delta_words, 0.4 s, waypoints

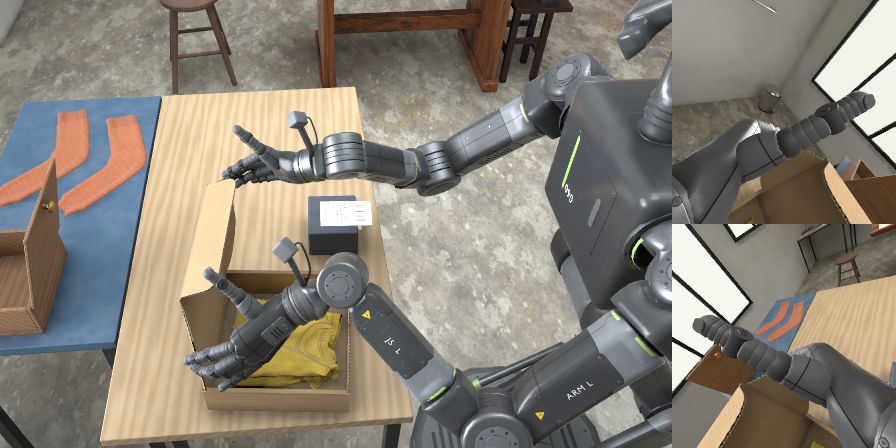R -185 799 842, -80 45 -39, -34 20 92, 72, tips 123 19 41, 21 106 124, 4 107 125, -13 107 122, -34 116 93. L -189 799 541, -79 46 41, 36 -20 91, 72, tips 123 -19 41, 21 -106 124, 4 -106 125, -13 -107 122, -34 -117 92. Base. Camera 1088, 0 73 69, 100 0 0

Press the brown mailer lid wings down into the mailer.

R left 23 near 13 tipaway 1 cw 2 open 1t500499500i500500500m500500500l501499501 L left 22 away 13 tipnear 1 ccw 1 open 1t500501501i500500500m500499500r500500500l500500501 B500500500
